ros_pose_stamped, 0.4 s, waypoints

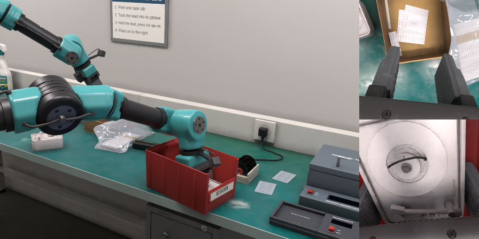R 862 -308 777, 4 -17 -98, -98 -21 0, 91. L 838 334 945, 50 2 -87, 4 -100 0, 45. Camera 203 -1135 1324, 56 77 -31, 82 -58 3
right_pose: {position: {x: 0.8616, y: -0.3078, z: 0.7768}, orientation: {x: 0.774, y: -0.627, z: 0.070, w: 0.055}}
right_gripper: {position: 0.0909}
left_pose: {position: {x: 0.8379, y: 0.3339, z: 0.9450}, orientation: {x: -0.966, y: -0.018, z: -0.256, w: 0.005}}
left_gripper: {position: 0.0448}

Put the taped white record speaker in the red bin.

right_pose: {position: {x: 0.8613, y: -0.3070, z: 0.8770}, orientation: {x: 0.774, y: -0.627, z: 0.071, w: 0.055}}
left_pose: {position: {x: 0.8379, y: 0.3340, z: 0.9450}, orientation: {x: -0.966, y: -0.017, z: -0.257, w: 0.005}}
